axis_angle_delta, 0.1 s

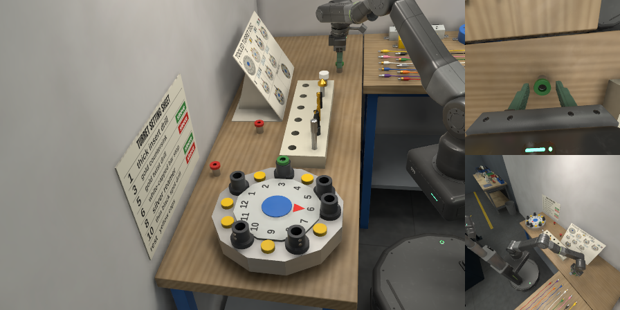R 187 -692 46, 1 0 -100, 38 92 0, 52. Base. Camera 781 919 895, -5 -80 -60, -98 16 -13

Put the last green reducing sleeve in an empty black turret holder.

position: 0.0 0.0 -0.1; gripper: 1.8
base: 0.0 0.0 0.0
